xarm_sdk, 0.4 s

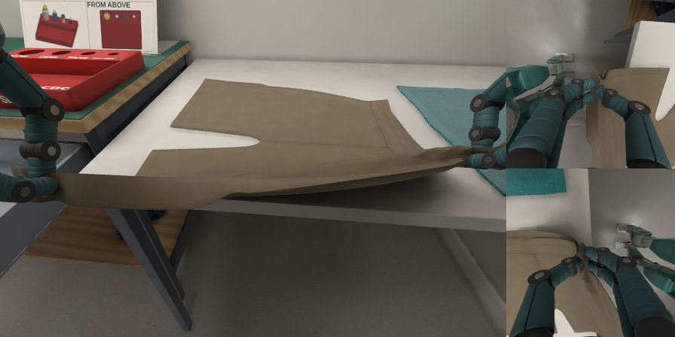R 410 -226 892, -1 1 -100, -100 0 1, 0, tips 0 -16 144, 12 -1 144, -12 -1 145. L 305 200 916, -1 0 -100, 100 2 -1, 0, tips 0 13 144, 12 1 145, -12 1 144. Base. Head 6 40. Camera 193 9 1040, 76 8 -64, 10 -99 0
right.set_servo_cartesian([410.3, -226.2, 891.7, 179.4, 0.7, -89.8])
right.set_gripper_position(0)
right.move_thumb(0.0, -16.4, 143.8)
right.move_index(11.5, -1.3, 144.3)
right.move_middle(-11.5, -1.4, 145.1)
left.set_servo_cartesian([305.2, 200.3, 915.5, -179.3, -0.1, 90.9])
left.set_gripper_position(0)
left.move_thumb(0.0, 13.3, 143.8)
left.move_index(11.5, 0.5, 144.7)
left.move_middle(-11.5, 0.7, 144.3)
base.move(0.0, 0.0, 0.0)
head.move(5.8, 40.1)

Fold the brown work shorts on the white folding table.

right.set_servo_cartesian([416.0, -227.4, 902.8, 179.4, 0.7, -89.9])
right.move_thumb(0.0, 5.6, 132.9)
right.move_index(11.5, -16.2, 135.4)
right.move_middle(-11.5, -17.8, 135.0)
left.set_servo_cartesian([329.4, 197.3, 955.0, -179.2, -0.1, 90.8])
left.move_thumb(0.0, -8.3, 132.8)
left.move_index(11.5, 15.8, 136.0)
left.move_middle(-11.5, 15.9, 135.3)
base.move(0.0, 0.1, 0.0)
